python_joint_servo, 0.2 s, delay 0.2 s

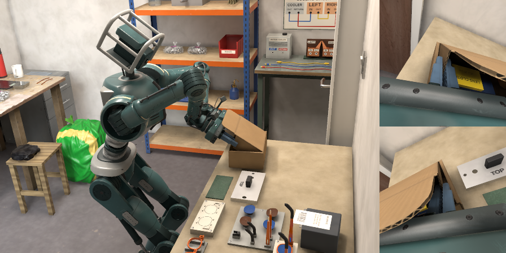R joints 120 0 -130 122 -130 84 151, 463 -49 115, 85 -18 -50, -27 -96 -11, 3. L joints 85 49 -113 132 -6 -73 110, 496 141 106, 93 -14 -33, -11 -99 11, 4. Torso joints 322. Base. Camera 542 -1665 940, -15 90 -42, 99 14 -6
right.servo_j([2.089, 0.001, -2.277, 2.132, -2.265, 1.474, 2.638])
right.gripper.move(0.003)
left.servo_j([1.487, 0.858, -1.977, 2.299, -0.099, -1.280, 1.922])
left.gripper.move(0.004)
torso.move(0.322)
base.move(0.000, 0.000, 0.000)

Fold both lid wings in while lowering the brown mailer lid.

right.servo_j([2.088, -0.005, -2.277, 2.123, -2.266, 1.471, 2.625])
right.gripper.move(0.017)
left.servo_j([1.489, 0.861, -1.981, 2.298, -0.094, -1.264, 1.917])
left.gripper.move(0.005)
